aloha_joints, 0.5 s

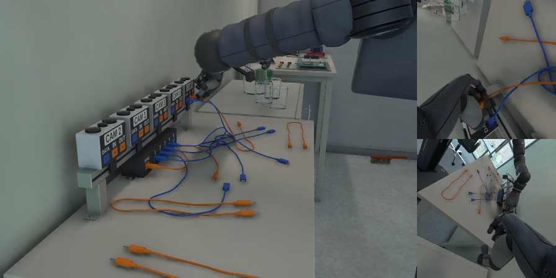R joints 76 53 -69 42 119 -94 -123, 592 -454 166, 30 9 -95, -26 97 2, 16, tips 17 25 106, 17 69 107, 6 43 74, -10 40 66, -22 39 60. L joints 72 3 -85 72 36 -64 -7, 643 -77 109, 52 42 -75, -38 89 24, 0, tips 18 -37 106, 20 -54 108, 7 -45 64, -10 -43 57, -22 -42 52. Torso joints 725. Base. Camera -99 980 397, 52 -79 -31, -83 -55 1
[1.253, 0.044, -1.480, 1.258, 0.620, -1.118, -0.123, 0.00, 0.018, -0.037, 0.106, 0.020, -0.054, 0.108, 0.007, -0.045, 0.064, -0.010, -0.043, 0.057, -0.022, -0.042, 0.052, 1.325, 0.931, -1.211, 0.725, 2.074, -1.640, -2.141, 0.17, 0.017, 0.025, 0.106, 0.017, 0.069, 0.107, 0.006, 0.043, 0.074, -0.010, 0.040, 0.066, -0.022, 0.039, 0.060, 0.725, 0.000, 0.000, 0.000]

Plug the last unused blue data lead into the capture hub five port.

[1.253, 0.043, -1.479, 1.258, 0.619, -1.119, -0.122, 0.07, 0.018, -0.032, 0.107, 0.018, -0.062, 0.108, 0.007, -0.044, 0.074, -0.010, -0.040, 0.066, -0.021, -0.039, 0.059, 1.325, 0.932, -1.211, 0.725, 2.075, -1.639, -2.141, 0.17, 0.017, 0.025, 0.106, 0.017, 0.069, 0.107, 0.006, 0.044, 0.074, -0.010, 0.041, 0.065, -0.022, 0.039, 0.060, 0.725, 0.000, 0.000, 0.000]
